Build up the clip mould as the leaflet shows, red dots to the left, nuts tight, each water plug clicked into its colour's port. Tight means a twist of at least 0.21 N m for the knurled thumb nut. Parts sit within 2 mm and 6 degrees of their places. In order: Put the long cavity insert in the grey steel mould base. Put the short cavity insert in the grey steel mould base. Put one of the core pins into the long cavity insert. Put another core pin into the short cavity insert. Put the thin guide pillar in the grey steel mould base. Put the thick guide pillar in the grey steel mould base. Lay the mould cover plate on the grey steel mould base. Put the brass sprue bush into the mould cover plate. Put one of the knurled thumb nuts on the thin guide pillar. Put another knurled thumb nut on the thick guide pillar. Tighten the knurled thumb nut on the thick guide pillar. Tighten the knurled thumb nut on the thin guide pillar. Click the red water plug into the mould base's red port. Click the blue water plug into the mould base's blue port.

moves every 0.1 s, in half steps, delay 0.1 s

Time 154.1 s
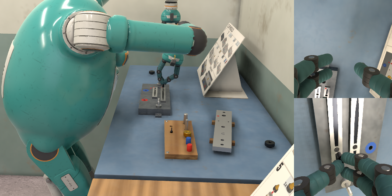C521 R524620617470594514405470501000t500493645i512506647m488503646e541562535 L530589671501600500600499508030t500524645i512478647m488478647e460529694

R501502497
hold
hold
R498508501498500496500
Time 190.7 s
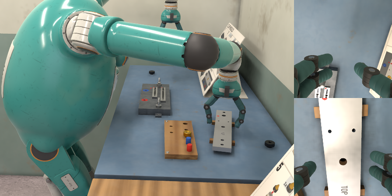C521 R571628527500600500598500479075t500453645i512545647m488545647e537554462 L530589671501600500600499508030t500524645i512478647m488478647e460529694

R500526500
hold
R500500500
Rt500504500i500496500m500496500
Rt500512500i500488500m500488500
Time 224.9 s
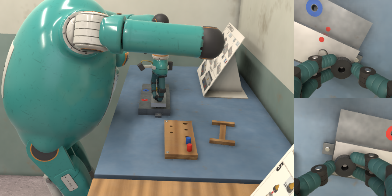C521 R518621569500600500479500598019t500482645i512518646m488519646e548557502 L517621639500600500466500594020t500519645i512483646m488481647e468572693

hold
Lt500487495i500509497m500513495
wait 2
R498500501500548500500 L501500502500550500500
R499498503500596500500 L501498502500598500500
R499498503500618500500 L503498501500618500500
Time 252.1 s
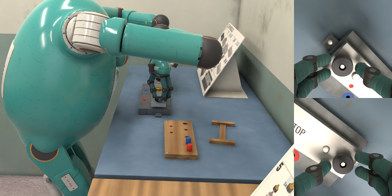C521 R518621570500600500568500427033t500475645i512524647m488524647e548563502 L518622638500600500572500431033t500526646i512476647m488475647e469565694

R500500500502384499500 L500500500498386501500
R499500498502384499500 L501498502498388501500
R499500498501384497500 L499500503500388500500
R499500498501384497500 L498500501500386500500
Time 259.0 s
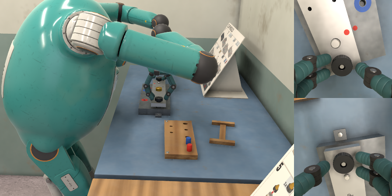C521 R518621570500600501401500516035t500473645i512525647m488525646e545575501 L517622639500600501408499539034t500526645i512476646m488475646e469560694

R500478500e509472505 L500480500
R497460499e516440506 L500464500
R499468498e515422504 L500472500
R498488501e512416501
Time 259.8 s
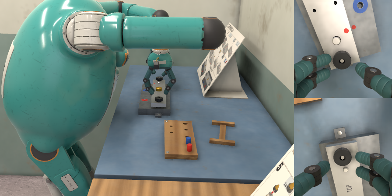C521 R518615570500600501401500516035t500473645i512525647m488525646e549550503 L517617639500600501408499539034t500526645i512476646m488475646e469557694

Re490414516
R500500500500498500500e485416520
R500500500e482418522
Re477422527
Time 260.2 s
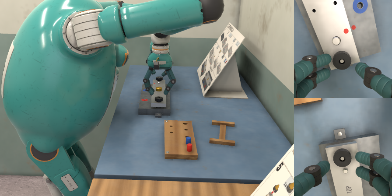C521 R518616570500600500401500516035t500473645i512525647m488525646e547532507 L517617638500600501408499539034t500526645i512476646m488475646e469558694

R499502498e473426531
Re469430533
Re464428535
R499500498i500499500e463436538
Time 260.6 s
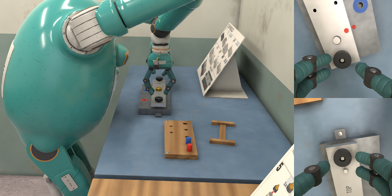C521 R518615570500600500401500516035t500473645i512525647m488525646e541516513 L517617639500600501408500539034t500526645i512476646m488475646e469557694

R481498485498504501500t500504500i500495500m500495500e463444529 L507492519498490501500e499500498
R450496462498510501500e469454515 L519480549498474501500e476476509
R456496428500514500500t500504500i500495500m500495500 L530476576499456498500
R495494398500516500500t500501500i500499500m500500501 L540474596501444497500
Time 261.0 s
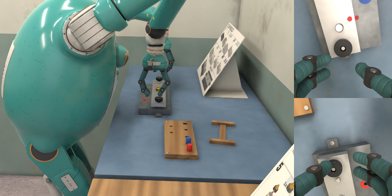C521 R512615565500600500402500521028t500477645i512521647m488522646e534504519 L520614645499600500404499527034t500526645i512476646m488475646e467556695

R520502395498514501500t500505499i500495499m500496499 L533488586500448500500
R528500415500510500500t500502501i500499500m500498500e497492411 L526490563500464500500
R526500434500508500500t500505499i500495499m500495499e495498420 L518494547500474500500
R524500440498508501500t500500501i500501500m500500501e483484446 L516494543500476500500
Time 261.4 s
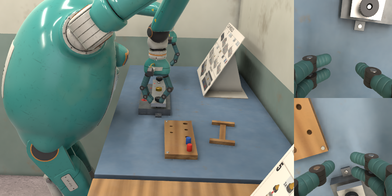C521 R515615545500600501405500530021t500480645i512518646m488519646e533501501 L527611661500600500400500494034t500526645i512476646m488475646e462551697

R521502443498506501500m500501500e452438516 L514492533502480499500
R524498448497506499500e452438525 L509496522502488499500
R527498454497506499500e483484468 L504500518500490500500
R526500452500508500500e501520420 L507498514500490500500
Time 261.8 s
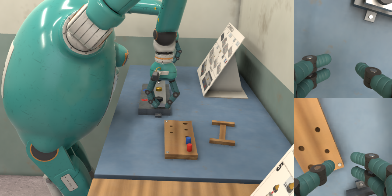C521 R520615533500600500406500535022t500480646i512519646m488519646e526492497 L529610668500600500402500481034t500526645i512476646m488475646e461550697

R526502448500506500500e501532402 L508498512501492502500
R528500433499508498500e488548370 L504498509
R536498414498510496500e466566337 L502500504500498500500
R543498395498514496500e437582324
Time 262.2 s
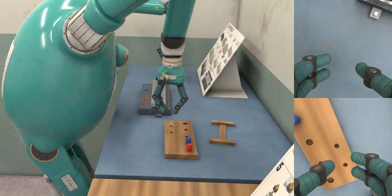C521 R526615520499600501408499540022t500480646i512519646m488519646e525499475 L530610671499600500403499476034t500526645i512476646m488475646e461550697

R548498383499514498500e412594336 L499498498
R546506384497514499500e406598365
R543516395497514499500e420584408
R535526416497510499500e449558449
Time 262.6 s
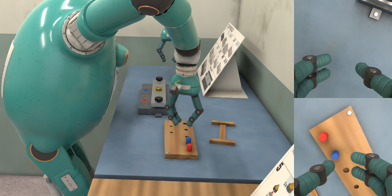C521 R535616497500600501413499549022t500480646i512519646m488519646e508518441 L530610670500600500403500476034t500526645i512476646m488475646e461550697

R521538452e485526483
R507540483
hold
R501504502500502500500
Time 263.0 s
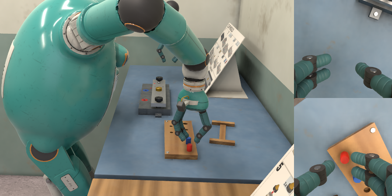C521 R539623488500600500414500551022t500480646i512519646m488519646e503526435 L530610670500600500403500476034t500526645i512476646m488475646e461551697

hold
hold
hold
R499514503
R499528503e519508507
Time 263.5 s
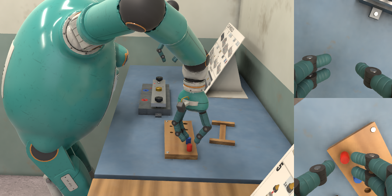C521 R539623488500600500415500552022t500480646i512519646m488519646e503526435 L530610670500600500403500476034t500526645i512476646m488475646e461550697

R501534502e517514503
R500530500e515514504
R500518500
hold
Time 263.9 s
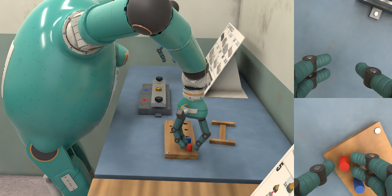C521 R539629488500600500415500552022t500480646i512519646m488519646e507529436 L530610670499600500403499476034t500526645i512476646m488475646e461550697

hold
Rt500505499i500497500m500496500
Rt500506499i500496500
Rt500505500i500496500m500496500
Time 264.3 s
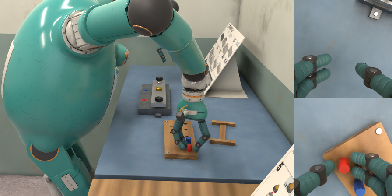C521 R539630488500600500415500552021t500481646i512518646m488518646e507529436 L530610670500600500403500476034t500526645i512476646m488475646e461550697

Rt500504500i500496500m500495500
Rt500504500i500496500
Rt500503500i500496500m500496500
Rt500503499i500498499m500497499
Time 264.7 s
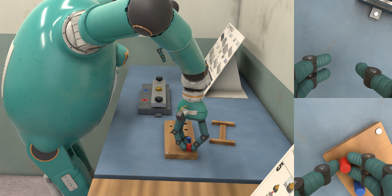C521 R539630488500600500415500552010t500487645i512513646m488513647e507529436 L530610670500600500403500476034t500526645i512476646m488475646e461550697

Rt500509496i500494498m500493497
Rt500514493i500491496m500490495
Rt500512494i500493497m500491496
Rt500511495i500493497m500490496
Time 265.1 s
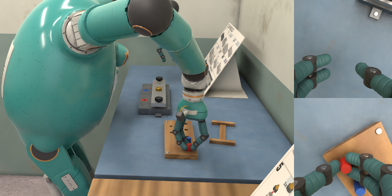C521 R539630488500600500415500552005t500489645i512511646m488512646e507529436 L530610670500600500403500476034t500526645i512476646m488475646e461550697

hold
Rt500510496
hold
hold
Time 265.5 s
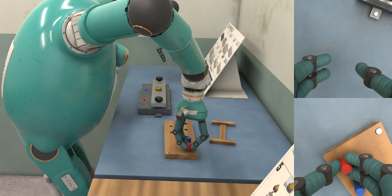C521 R539630488500600500415500552005t500489644i512511645m488512646e507529436 L530610670500600500403500476034t500526645i512476646m488475646e461550697

R501474502i500494498
R500448504500498500500
R492424524500490500500
R482416551498478501500
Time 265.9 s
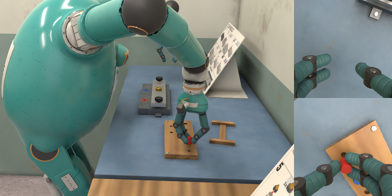C521 R538623489500600500414500551005t500489644i512511646m488512646e504528435 L530610670500600500403500476034t500526645i512476646m488475646e461550697

R472440589499462503500
R463472618499448503500t500512495i500492497m500489496
R457494632498442505500t500513494i500491496m500488495
R455498633498442505500
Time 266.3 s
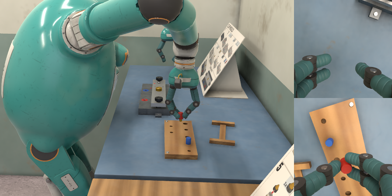C521 R533612506500600499404500528005t500490644i512511646m488512646e513523442 L530610670500600500403500476034t500526645i512476646m488475646e461550697

R453500634500442504500
R454500631502442504500e586486650
R454502631501442506500e569490658
R455500633501442506500e551498657
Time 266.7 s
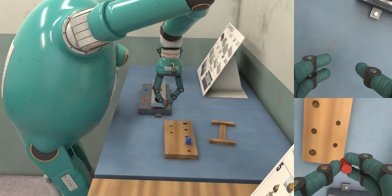C521 R523612537498600496402497480004t500490644i512510645m488512646e535519471 L530610670499600500403500476034t500526645i512476646m488475646e461550697

R455500633503442505500e534506653
R456500630503442505500e518514647
R456502630501442506500e506520641
R456502630503442505500t500510496i500494498m500490496e494526634
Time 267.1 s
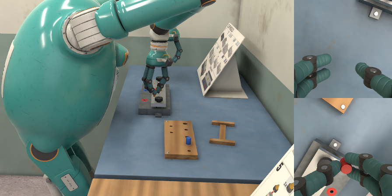C521 R513612565495600494420492440004t500490644i512510645m488512646e543520504 L530610670499600500403500476034t500526645i512476646m488475646e461550697

R461518617503448505500t500509496i500495498e489538616
R467536593503458505500t500510496i500494498e485544598
R480550556502474504500t500512495i500492497m500489496
R492550524503490501500t500512494m500488495
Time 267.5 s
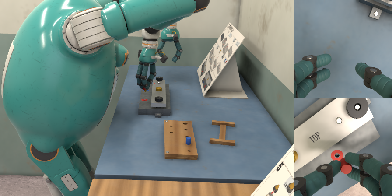C521 R505617588493599492446490416005t500490645i512511646m488512646e541528531 L530610671499600500403500476034t500526645i512476646m488475646e461550697

R498532505
R500512500t500509496i500494498m500490496
R502502499502500499500t500507497i500496498m500492497
hold
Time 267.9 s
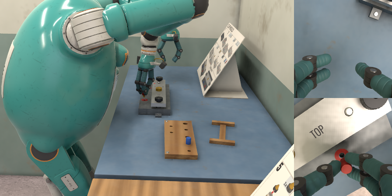C521 R505622590493600493448490415005t500490645i512511646m488512646e540533535 L530610670500600500403500476034t500526645i512476646m488475646e461550697

hold
hold
R503510501505500496500
R504520503507500492500
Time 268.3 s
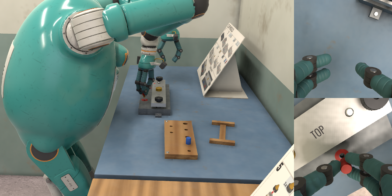C521 R505623590494600494448491415005t500489645i512511645m488512646e540533535 L530610670500600500403500476034t500526645i512476646m488475646e461550697

R501522502
R498518501t500508497i500495499m500491497
R500516500
R500518500t500510495i500493498m500490496
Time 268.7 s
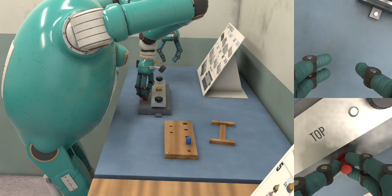C521 R505626590497600496448496415005t500490645i512511646m488512646e540534536 L530610670500600500403500476034t500526645i512476646m488475646e461550697

R500522500t500511495m500489496
R499524498t500512494i500492497m500488495
R501522497m500487495
R499514498500500500500t500513494i500490496m500488496
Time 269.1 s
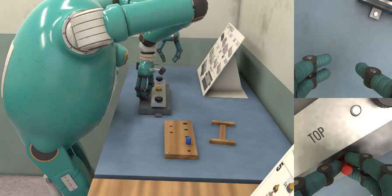C521 R505628590497600497448496415004t500491644i512510645m488512646e540535536 L530610670500600500403500476034t500526645i512476646m488475646e461550697

R499506498t500514493i500489495m500487495
R499496498t500515493i500488495m500486495
hold
R500496500t500514493i500491496m500488495
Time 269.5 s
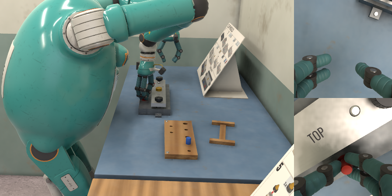C521 R505628590497600497448496415004t500490644i512510645m488512646e541535536 L530610670499600500403499476034t500526645i512476646m488475646e461550697

Rt500512495i500492497m500489496
Rt500511495i500493497m500490496
Rt500512494i500492497m500489496
Rt500514493i500491496m500488495
Rt500511495i500493497m500491496
Rt500504499i500497499m500497499
Rt500499500i500501500m500501500
Rt500498500i500502500m500502500
Rt500497500i500503500m500503500
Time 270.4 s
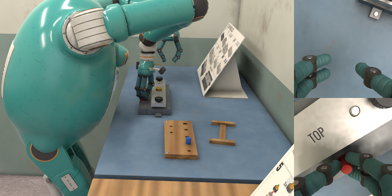C521 R505628590497600497448496415007t500489645i512512646m488514647e540535536 L530610670500600500403500476034t500526645i512476646m488475646e461550697

Rt500497500i500503500
Rm500502500
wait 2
Rt500499500
Rt500498500i500501500
Rt500497500
Ri500502500
Rt500498501
hold
